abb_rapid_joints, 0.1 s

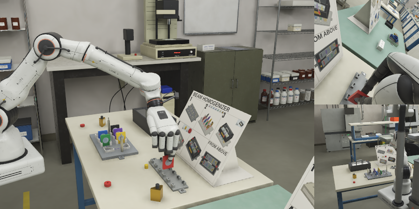R joints 34 33 85 -61 66 76, 557 -471 92, 1 0 -100, -25 -97 0, 0, tips 21 53 177, 23 79 179, 9 61 99, -14 57 88, -30 57 79. Torso joints 529. Camera -135 -1315 625, 58 76 -29, 80 -60 0
MoveAbsJ [33.6,33.3,84.7,-60.7,66.0,76.0], vmax, fine, tool0;
g_MoveTo 0.0;
Set_thumb [21.4,53.0,176.9];
Set_index [23.1,79.3,178.7];
Set_middle [8.9,61.5,98.6];
Set_ring [-13.8,57.1,88.0];
Set_little [-29.9,56.6,79.2];
Set_torso [528.6];

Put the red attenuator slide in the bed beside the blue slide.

MoveAbsJ [30.4,30.2,85.6,-59.8,71.3,74.2], vmax, fine, tool0;
Set_thumb [22.1,57.5,175.2];
Set_index [24.0,73.3,176.7];
Set_middle [8.9,62.5,94.6];
Set_ring [-13.8,58.1,85.0];
Set_little [-29.9,57.6,76.2];
